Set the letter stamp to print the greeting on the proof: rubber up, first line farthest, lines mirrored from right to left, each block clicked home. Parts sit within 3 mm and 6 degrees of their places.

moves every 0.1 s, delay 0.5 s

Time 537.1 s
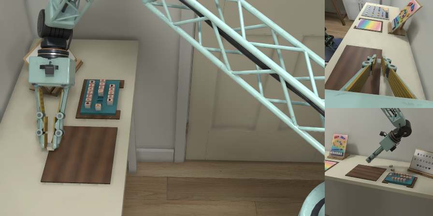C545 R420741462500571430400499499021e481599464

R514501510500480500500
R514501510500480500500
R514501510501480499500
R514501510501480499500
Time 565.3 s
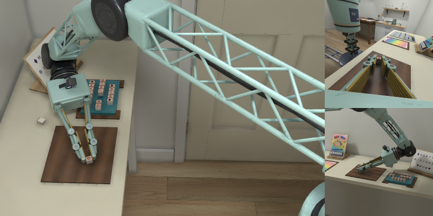C545 R446750457534541415407500463017e479635469

R499500500504500501500
R500499499507500503500
R501497499512500505500
R500497500517500507500
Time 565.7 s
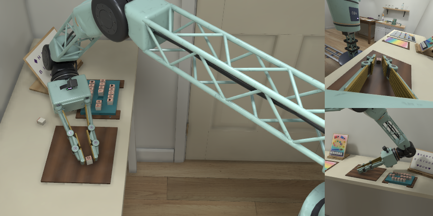C545 R446751457534541415407499463027e479635469

R500496500520500508500
R500496500520500508500
R500496500520500507500
R500496500520499507500
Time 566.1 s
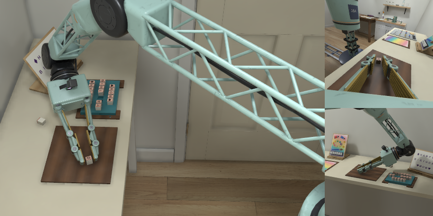C545 R446751457533545417407500463027e479630468

R500497499520499507500
R500497499520499508500
R500497500520499508500
R500497500520499507500
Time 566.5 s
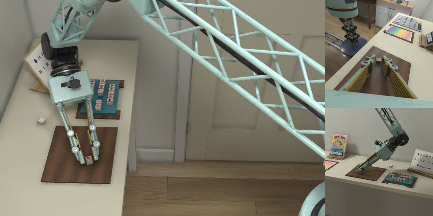C545 R446750456526567431407499464027e480603463

R500498499519500507500
R500499499519500507500
R500499500519500507500
R499499500519500506500
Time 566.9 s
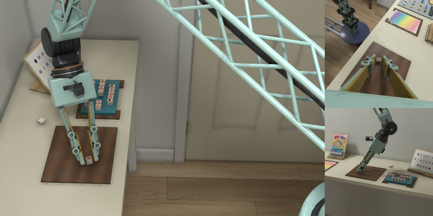C545 R447749456517588455407499463027e482574451

R500499500516500505500
R499499499511500503500
R499501500
R499502500502499500500
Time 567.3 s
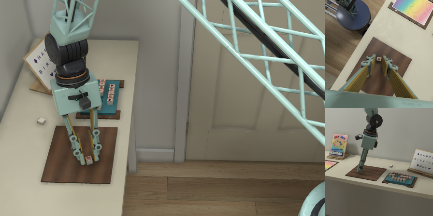C545 R447749456508597477407499463027e483562442

R500502500
hold
hold
hold
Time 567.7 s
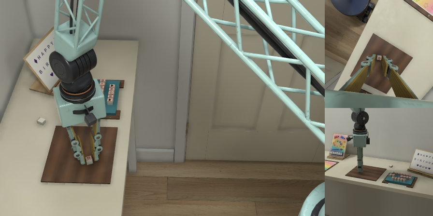C545 R447748455499600500407499463027e482553432

R500500501
R500500502500499500482
hold
hold
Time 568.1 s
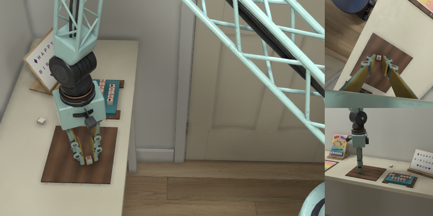C545 R447749455499600501407500462027e481553432

hold
R500499500
R500493500
R500487501
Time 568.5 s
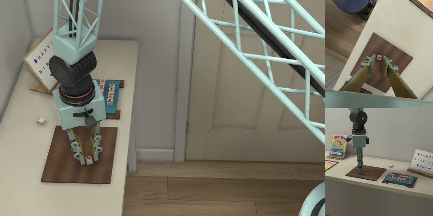C545 R447749456499600501408500462018e482554432

R500481510499502499500
R500480521499504499500
R501486536499507500500
R501495547500509500500
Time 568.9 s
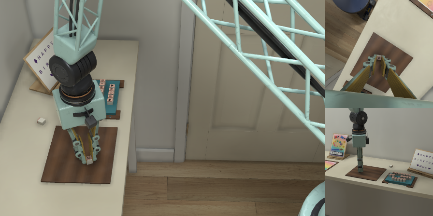C545 R447748456499600501408500462017e482553432

R501501554500509500500
R501501554501509500500
R502500552502509501500
R502501552502510501500
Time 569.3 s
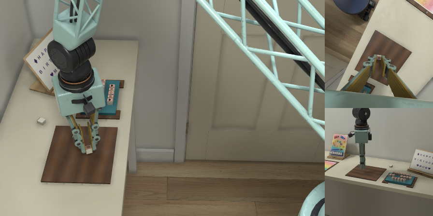C545 R447740464500600500406500467017e487549435

R501500553502510500500
R501500553502509500500
R501501552502509500500
R501501550502509501500
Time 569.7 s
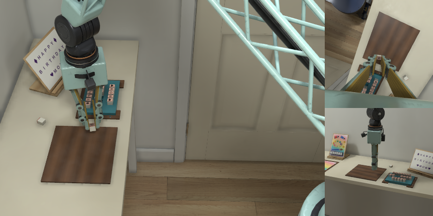C545 R447740487500600498402500480017e493554447

R501503536502507501500
R501505520
R500507507503501500500
R499509501
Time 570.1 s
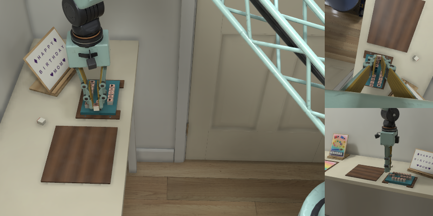C545 R448740509501600498400500494017e497562458

R500509499
R500507499
R500504500
R500502500
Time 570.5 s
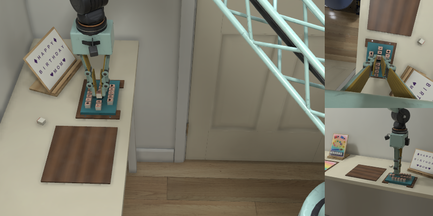C545 R449742520500600499400500501017e499567464

hold
hold
hold
R500502499
